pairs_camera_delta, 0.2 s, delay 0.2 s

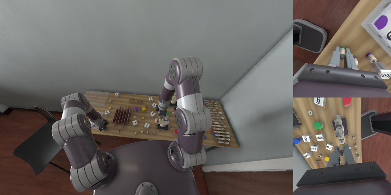R 113 139 765, 0 62 79, -10 78 -61, 18. L -375 282 892, -1 61 79, -40 -73 56, 18. Base. Camera 902, 0 -61 -79

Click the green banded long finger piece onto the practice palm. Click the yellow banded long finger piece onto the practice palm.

R: position x=+2 y=+11 z=+14 rotation rx=+0.4 ry=+0.3 rz=+0.4 grip=-18 | L: position x=+0 y=+0 z=+0 grip=-18 | base forward=+0 left=+0 turn_left=+0.0
